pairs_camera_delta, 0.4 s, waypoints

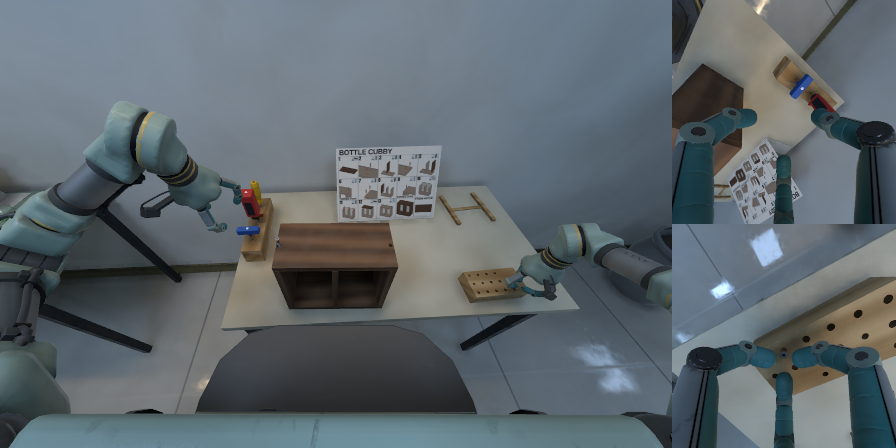R 574 195 706, 0 66 75, -59 -61 53, 20, tips 0 -18 132, 15 9 132, -16 10 132. L -277 -33 541, -1 38 92, -96 -27 11, 64, tips 0 40 146, 34 -20 146, -35 -20 147. Base. Head 0 49. Camera 730, 0 -66 -75

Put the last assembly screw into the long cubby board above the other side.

R: position x=+0 y=+14 z=+18 grip=+1 thumb thumb_x=+0 thumb_y=+0 thumb_z=+0 index index_x=+0 index_y=+0 index_z=+0 middle middle_x=+0 middle_y=+0 middle_z=+0 | L: position x=+0 y=+0 z=+0 grip=+1 thumb thumb_x=+0 thumb_y=+0 thumb_z=+1 index index_x=+0 index_y=+1 index_z=+0 middle middle_x=+0 middle_y=+0 middle_z=+0 | base forward=+0 left=+0 turn_left=+0.0
